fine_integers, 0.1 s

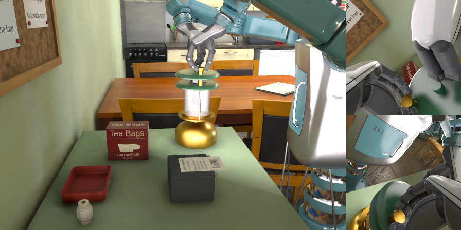R 489 -81 287, 1 -2 -100, -68 73 -2, 21, tips 15 28 124, 24 64 125, 6 64 125. L 449 27 286, 0 0 -100, -88 -47 0, 21, tips 16 -29 124, 24 -64 125, 6 -65 125. Base. Camera 312 959 441, 23 -92 -32, -97 -24 0
48938,-8125,28749,-11506,29179,-302,2076,1462,2844,12413,2440,6419,12517,647,6422,12517,44937,2718,28649,26909,-16208,55,2052,1574,-2904,12411,2405,-6435,12531,641,-6476,12465,0,0,0

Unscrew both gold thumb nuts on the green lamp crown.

48862,-8214,28732,-3826,31087,-197,2419,1540,2715,12408,2446,6565,12510,646,6565,12509,44977,2740,28648,21938,-22410,6,2434,1465,-2751,12408,2409,-6575,12521,641,-6634,12456,1,2,-1
